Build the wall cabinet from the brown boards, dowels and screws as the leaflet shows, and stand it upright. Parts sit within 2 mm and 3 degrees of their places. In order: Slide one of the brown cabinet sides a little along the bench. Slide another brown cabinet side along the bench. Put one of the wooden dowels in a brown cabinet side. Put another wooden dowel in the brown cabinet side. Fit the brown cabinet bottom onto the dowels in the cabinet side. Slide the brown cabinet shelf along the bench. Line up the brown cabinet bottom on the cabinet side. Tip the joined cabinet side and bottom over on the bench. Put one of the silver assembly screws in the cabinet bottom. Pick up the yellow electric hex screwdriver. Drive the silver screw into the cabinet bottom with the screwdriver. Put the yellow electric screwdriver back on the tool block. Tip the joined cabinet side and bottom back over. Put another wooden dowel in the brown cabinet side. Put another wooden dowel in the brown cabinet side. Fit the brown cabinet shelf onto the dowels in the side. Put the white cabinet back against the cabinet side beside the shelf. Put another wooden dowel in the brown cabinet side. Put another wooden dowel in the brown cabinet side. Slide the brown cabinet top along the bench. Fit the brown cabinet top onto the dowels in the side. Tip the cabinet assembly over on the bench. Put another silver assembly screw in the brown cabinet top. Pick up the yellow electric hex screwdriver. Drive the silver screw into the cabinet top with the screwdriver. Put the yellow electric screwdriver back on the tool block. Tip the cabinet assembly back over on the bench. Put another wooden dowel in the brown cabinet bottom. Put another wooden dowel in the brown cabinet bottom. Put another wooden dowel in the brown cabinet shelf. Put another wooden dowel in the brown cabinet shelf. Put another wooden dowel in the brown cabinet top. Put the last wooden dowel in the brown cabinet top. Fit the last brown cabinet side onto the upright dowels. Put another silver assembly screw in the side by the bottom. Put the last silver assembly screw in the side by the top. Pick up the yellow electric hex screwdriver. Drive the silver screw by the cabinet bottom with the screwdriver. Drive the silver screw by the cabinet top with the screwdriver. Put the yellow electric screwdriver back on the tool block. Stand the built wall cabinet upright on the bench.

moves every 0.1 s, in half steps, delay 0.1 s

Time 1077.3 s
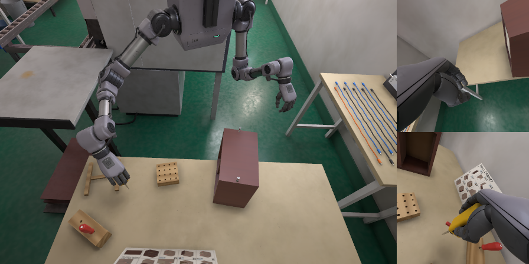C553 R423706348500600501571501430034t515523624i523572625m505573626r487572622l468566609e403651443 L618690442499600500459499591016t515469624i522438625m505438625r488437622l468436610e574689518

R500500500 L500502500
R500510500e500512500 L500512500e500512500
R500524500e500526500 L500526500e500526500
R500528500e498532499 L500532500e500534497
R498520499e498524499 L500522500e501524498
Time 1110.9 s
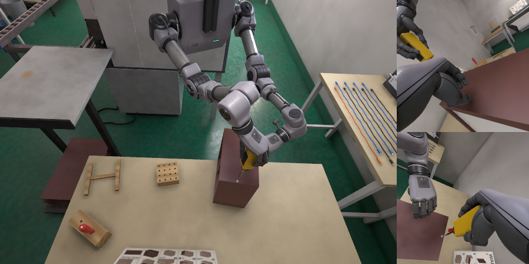C553 R553650344496600497591502459030t490522619i522561623m505572625r486581622l468566609e507637420 L568691368458588479580547538021t514474626i522438625m505438625r488437622l468436610e581650459

L500512503t500507500
Lt500506501
Lt500506501
Lt500505501
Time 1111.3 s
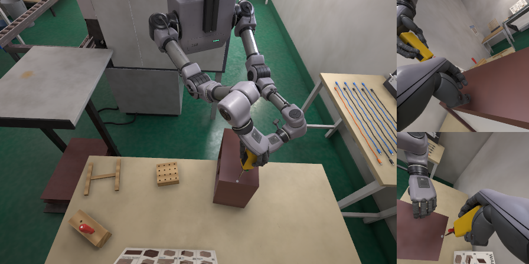C553 R553651344496600497591502459030t490522619i522561623m505572625r486581622l468566609e507637420 L569691368458588479580547538020t514472624i522438625m505438625r488437622l468436610e581650459

Rt524554475 Lt500505501
Lt500504501
R498498499 Lt500503501
Lt501503501
Lt501502501
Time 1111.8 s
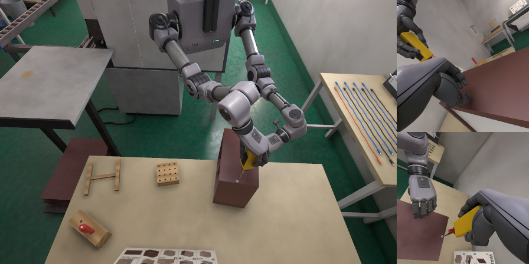C553 R553650344496600497591502459029t489522619i522560623m505572625r486581622l468566609e507637419 L569692368458589479580547538018t514471624i522438625m505438625r488437622l468436610e581650459

hold
Lt501502501
R499488502 L496492502t501502501
R499468502 L496462502
R500450500 L497436500t500499500
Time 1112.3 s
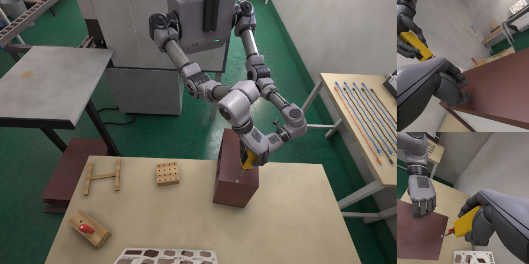C553 R553648344496600497591502459029t489522619i522560623m505572625r486581622l468566609e507636419 L568688369458588479580547538020t515472626i522438625m505438625r488437622l468436610e581651459

R500444497 L501428498t500497499
R500456497 L500444500t500497499
R501480498 L500474500
hold
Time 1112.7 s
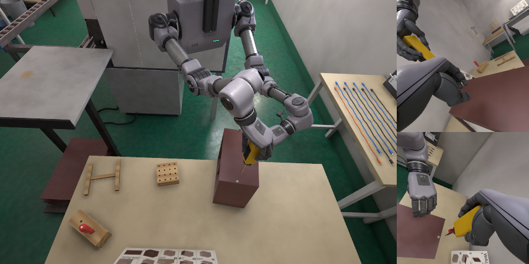C553 R553639344496600497591502459029t489522619i522560623m505572625r486581622l468566609e508630417 L569677368458588479580547538017t515469625i522438625m505438625r488437622l468436610e580651459

hold
R500498500
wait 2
Rt524554476r502491499 L500500497
hold
